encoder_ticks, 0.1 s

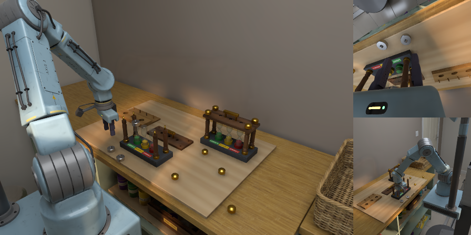R joints -77 37 -45 121 32 46 1, 369 292 112, -1 1 -100, 19 98 1, 45. Torso joints 571. Base. Camera -135 -514 614, 67 59 -45, 65 -76 -1
1169,2474,1533,3428,2415,2568,2054,45,571,0,0,2048

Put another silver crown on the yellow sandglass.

1202,2503,1588,3440,2475,2511,1959,45,571,0,0,2048
